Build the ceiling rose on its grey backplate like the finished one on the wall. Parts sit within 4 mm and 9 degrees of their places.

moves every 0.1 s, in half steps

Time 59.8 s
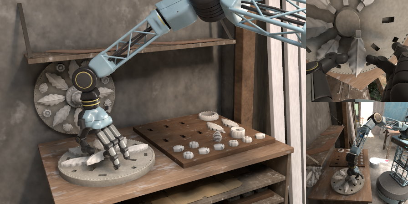C515 R447618509506600501590495456041t500467659i530595676m500531660r470595676e545491502

R460516469500474500500
R479516484501486503500
R494510494
R499502497
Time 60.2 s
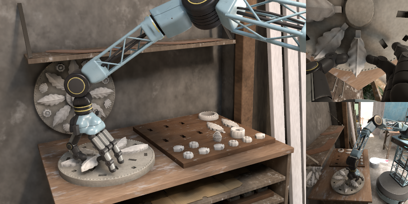C515 R443621506505600501594496465041t500467659i530595676m500531660r470595676e541496499

R499498497500500500500
hold
hold
R503504504i500499501m500486495r500499500
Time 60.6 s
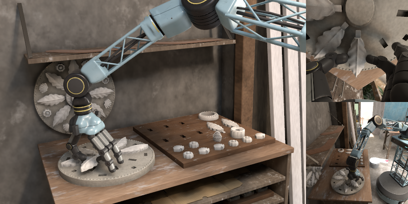C515 R443621506505600501594496465041t500467659i530595676m500531660r470595676e541496499

R504508502498500499500t500509496m500489496
R504510502t500507497m500491497
R502510501t500506497m500492497
R500510500t500505498m500493498
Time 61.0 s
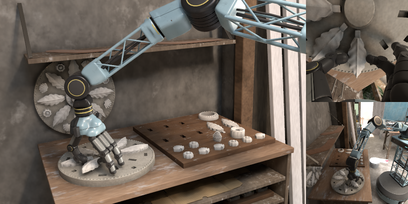C515 R444623506506600501594495465041t500467658i530594677m500532661r470594676e541497499

R500512500i500502499m500494498r500502499
R500514500t500504498i500504498m500495498r500505498
R500512500i500507497r500507497
R501506498i500508496r500507496
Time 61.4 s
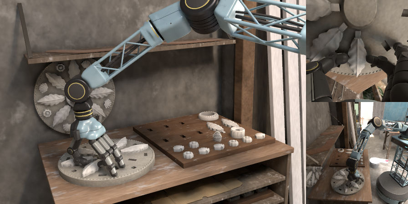C515 R443626506506600501594495465041t500467658i530599675m500532661r470599674e540499499

Ri500507496m500496498r500506496
Rt500503499i500506497r500506497
Ri500505497r500505497
R502500501t500502500i500502499m500497499r500503499
R501500503t500501500i500498501m500499500r500498501
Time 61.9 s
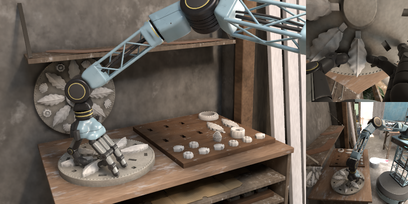C515 R443626506506600501594495465041t500467658i530606670m500532661r470606670e540499499

R503498504t500499500i500497502m500501500r500497502
hold
R501496503t500498500m500502500
R503486504500502500500t500496500i500507495m500503500r500507496
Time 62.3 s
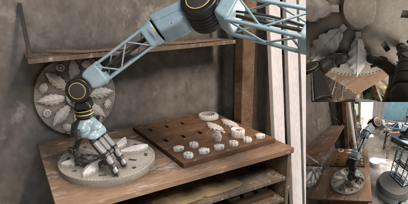C515 R444625507506600501594495465043t500467658i530604672m500533661r470604672e540499500

R511476508500506500500t500498500i500513491m500500499r500514491e514486512
R532472521500516500500t500497501i500515490m500501500r500516489e528470519
R555476538502528501500i500513490r500513490e541456526
R576478556502542501500i500508493r500508493
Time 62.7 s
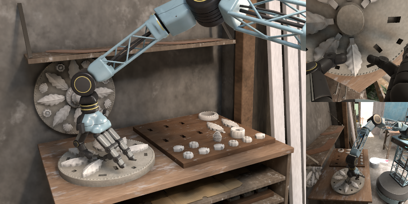C515 R449621511505600501589496455047t500464658i530620661m500534661r470619662e546493503

R594482566502550501500i500504496r500505496
R602486572502554501500i500503497
R604486573502556501500i500506495r500501499
R606488574502556501500
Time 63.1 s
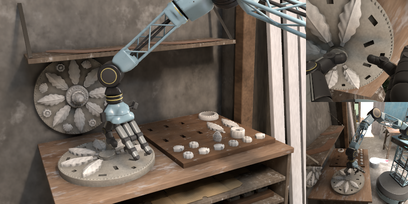C515 R469618525504600501566498425048t500463659i530619662m500535661r470624657e559480509

R605488576502556501500i500505496r500500499
R605492576502556501500i500503497r500504496
R606496574500556500500r500503497
R606498574500556500500r500503497
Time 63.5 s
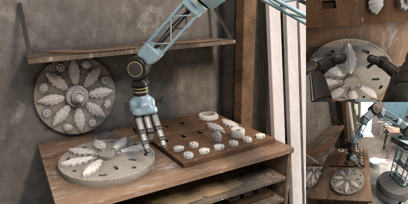C515 R491616541503600500531499405048t500463659i530624658m500535661r470621661e572471514

R606498574502554501500r500503497
R604500573502554501500r500503497
R604500573502556501500r500503497
R605502576500556500500
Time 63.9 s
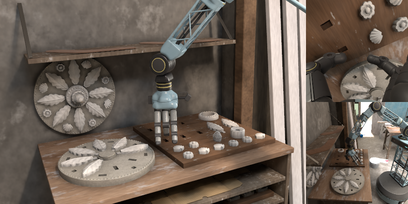C515 R512616556502600500491500400048t500463659i530625657m500535661r470618663e584466517

R606502574500556500500r500506494
R604502573502556501500
R604504573502556501500
R606506574502556501500
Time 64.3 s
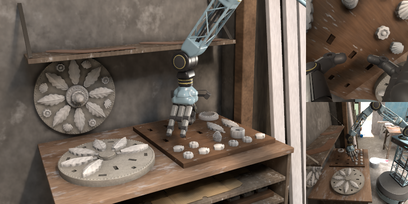C515 R534616572501600500452500412048t500463659i530625657m500535661r470619662e594464520

R606508574500554500500
R604508573500554500500
R600508571500554500500
R587508562502546501500
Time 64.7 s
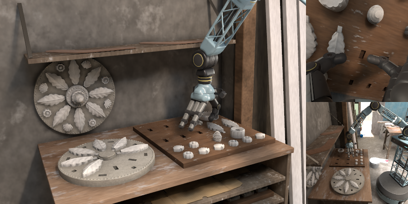C515 R553618586501600499425500434048t500463659i530625657m500535661r470619662e604465525

R569508548502536501500
R545510531500524500500
R523512517500512500500
R506510506501504498500
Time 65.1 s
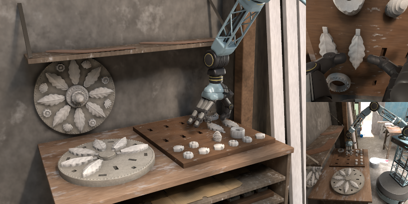C515 R566620595500600499411499454048t500463659i530625657m500535661r470619662e608468528

R500504500
hold
hold
R498510499
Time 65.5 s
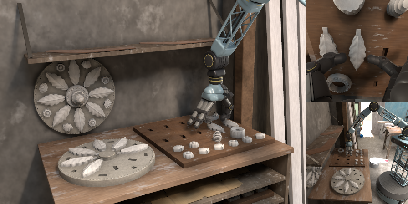C515 R566621595500600500411500454048t500463659i530625657m500535661r470619662e607468527

R496520498501498503500
R496524498
R501520498
R499518497
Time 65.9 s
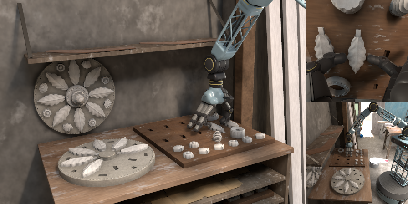C515 R565625595499600500411499454048t500463659i530625657m500535661r470619662e607470529

R498514499t500501499m500499499
R500510500t500505499m500496499
hold
Rm500495500
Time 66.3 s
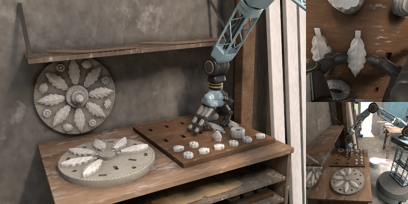C515 R565627595499600500411499454043t500466658i530625657m500532660r470619662e607472530

Rt500497500m500495500
R500500500t500505499i500498502m500495498r500505496
Rt500509497i500493506m500490496r500501499
R500496500t500513496m500487494r500497503
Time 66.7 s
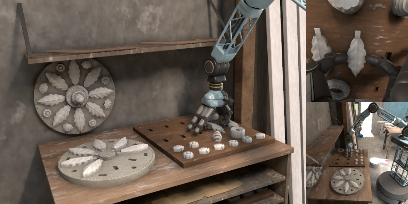C515 R565627595499600500411499454042t500466658i530623659m500531660r470620661e607472530

R500492500i500492506r500493506
R500482500i500492506m500484493r500493505
R500474500i500492506r500493505
R500468500i500492505r500496503
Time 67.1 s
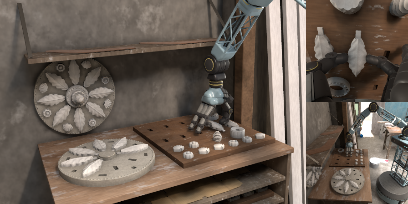C515 R565624595499600500411499454041t500467659i530613666m500531660r470609670e607470529

R500468500i500492505
R500478500i500492505r500501499
Ri500492505
Ri500492504
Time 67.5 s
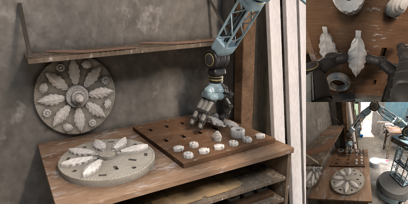C515 R565620595499600500411499454041t500467659i530603672m500531660r470608670e608467527

Rr500497502
R498498499500502500500i500496502r500495503
R496494495500504500500i500496502
R489490492500510500500r500498501
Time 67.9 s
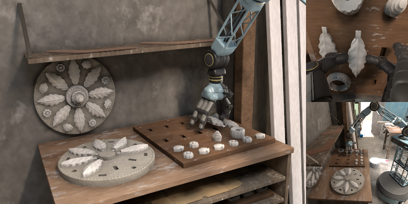C515 R565620595499600500411499455041t500467659i530597676m500531660r470604673e608467527

R474488477500522500500r500498501
R456488463501538498500
R439490449501554498500
R425492437501564498500
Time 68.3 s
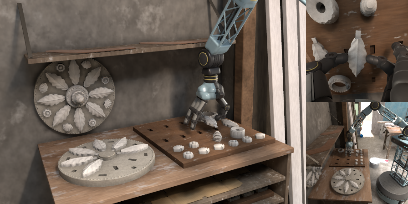C515 R557618588500600500402500479041t500467659i530595677m500531660r470602673e599463522

R420494433500568500500r500498501
R418492432500570500500
R420494433500570500500
R418494432501570498500
